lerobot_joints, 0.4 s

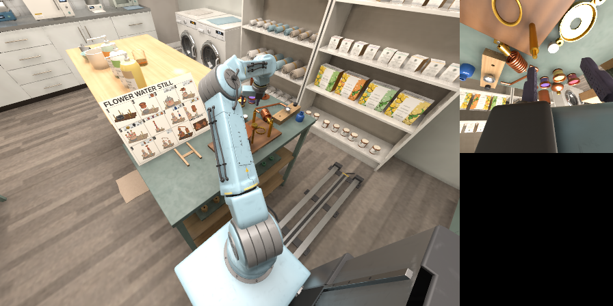R joints 19 53 -57 74 27 82 121, 497 -461 156, 14 -8 -99, 68 73 4, 63. Torso joints 417. Base. Camera 0 134 642, 51 -43 -75, -65 -76 0
{"j1.pos": 19.2, "j2.pos": 52.7, "j3.pos": -57.4, "j4.pos": 74.1, "j5.pos": 27.4, "j6.pos": 82.4, "j7.pos": 121.4, "grip.pos": 88, "t1.pos": 417.3, "forward.pos": 0.0, "left.pos": 0.0, "turn_left.pos": 0.0}

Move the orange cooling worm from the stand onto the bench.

{"j1.pos": 33.1, "j2.pos": 59.4, "j3.pos": -51.3, "j4.pos": 59.7, "j5.pos": 32.2, "j6.pos": 80.6, "j7.pos": 112.4, "grip.pos": 88, "t1.pos": 417.3, "forward.pos": 0.0, "left.pos": 0.0, "turn_left.pos": 0.0}
